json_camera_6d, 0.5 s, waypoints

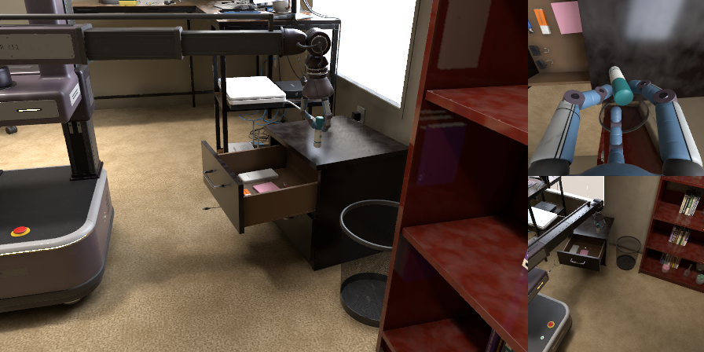R 169 -161 1300, 9 88 47, 99 -2 -14, 34, tips 0 -13 146, 23 16 150, -29 17 147. Camera 675, 1 -90 -43
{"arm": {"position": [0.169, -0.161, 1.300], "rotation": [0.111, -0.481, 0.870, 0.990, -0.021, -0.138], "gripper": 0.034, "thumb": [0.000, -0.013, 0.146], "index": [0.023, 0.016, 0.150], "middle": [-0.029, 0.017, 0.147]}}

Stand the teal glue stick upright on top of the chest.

{"arm": {"position": [0.200, -0.173, 1.323], "rotation": [0.110, -0.497, 0.861, 0.988, -0.039, -0.149], "gripper": 0.019, "thumb": [0.000, -0.008, 0.144], "index": [0.018, 0.010, 0.148], "middle": [-0.029, 0.017, 0.147]}}
